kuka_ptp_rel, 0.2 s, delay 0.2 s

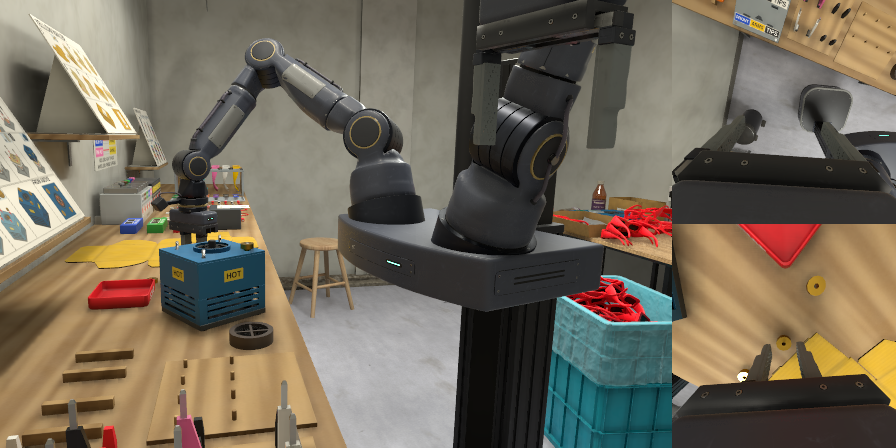R joints 49 43 22 101 -55 40 -19, 410 -412 44, 0 0 -100, 50 -87 0, 35. L joints 4 -6 -25 102 -21 75 -24, 299 438 343, 0 0 -100, 0 -100 0, 110. Torso joints 582. Base. Camera 654 744 337, -46 -87 -17, -88 47 2

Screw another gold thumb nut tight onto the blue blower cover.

R: PTP_REL {A1 -0.09, A2 0.44, A3 -0.30, A4 -0.12, A5 -0.32, A6 -0.35, A7 0.22}
